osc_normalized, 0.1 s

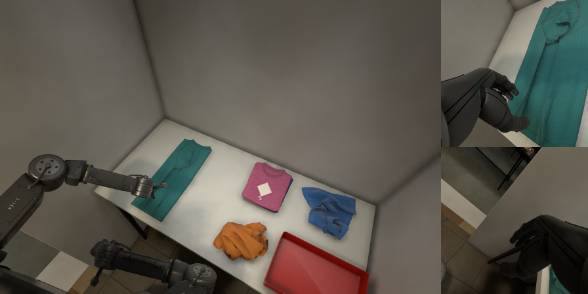R 253 116 113, 0 0 -100, 21 98 0, 35, tips 13 16 104, 17 63 106, 3 63 105, -11 64 103, -24 65 91. L 551 77 117, -8 -7 -99, -73 -68 10, 39, tips 12 -14 105, 18 -65 105, 3 -65 105, -11 -66 102, -23 -67 92. Base. Camera 173 -378 1069, 59 20 -78, 30 -95 -1

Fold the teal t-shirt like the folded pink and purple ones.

[0.035, -0.032, -0.002, 0.000, -0.004, -0.041, 0.10, 0.000, 0.000, 0.000, 0.000, 0.006, 0.000, 0.000, 0.006, 0.000, 0.000, 0.000, 0.000, 0.000, 0.000, 0.000, -0.002, 0.023, -0.003, 0.000, -0.004, -0.069, 0.04, 0.000, 0.000, 0.000, 0.000, 0.000, 0.000, 0.000, 0.000, 0.000, 0.000, 0.000, 0.000, 0.000, 0.000, 0.000, 0.000, 0.000, 0.000]
